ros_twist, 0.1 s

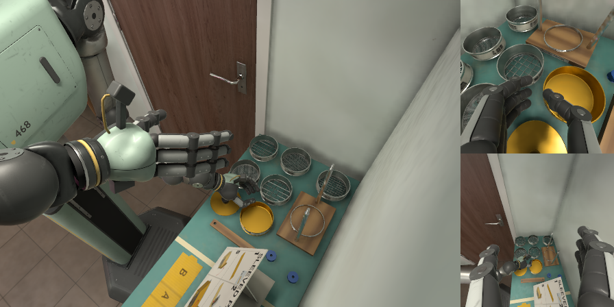R 471 0 648, 35 82 -45, 93 -33 12, 126, tips 0 -75 145, 23 74 147, 0 74 147, -23 74 147. L 514 205 71, 67 28 -69, 28 -95 -11, 17, tips 0 18 145, 23 -17 146, 0 -17 146, -23 -17 146. Base. Camera 657 -240 988, -25 53 -81, 94 35 -6

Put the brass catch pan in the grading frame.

right_twist: {linear: {x: 0.000, y: 0.000, z: 0.000}, angular: {x: 0.00, y: 0.00, z: 0.00}}
right_gripper: {position: 0.126}
right_thumb: {thumb_x: 0.000, thumb_y: 0.000, thumb_z: 0.000}
right_index: {index_x: 0.000, index_y: 0.000, index_z: 0.000}
right_middle: {middle_x: 0.000, middle_y: 0.000, middle_z: 0.000}
right_ring: {ring_x: 0.000, ring_y: 0.000, ring_z: 0.000}
left_twist: {linear: {x: 0.072, y: -0.039, z: -0.029}, angular: {x: 0.00, y: 0.00, z: 0.00}}
left_gripper: {position: 0.017}
left_thumb: {thumb_x: 0.000, thumb_y: 0.000, thumb_z: 0.000}
left_index: {index_x: 0.000, index_y: 0.000, index_z: 0.000}
left_middle: {middle_x: 0.000, middle_y: 0.000, middle_z: 0.000}
left_ring: {ring_x: 0.000, ring_y: 0.000, ring_z: 0.000}
cmd_vel: {linear: {x: 0.000, y: 0.000}, angular: {z: 0.00}}
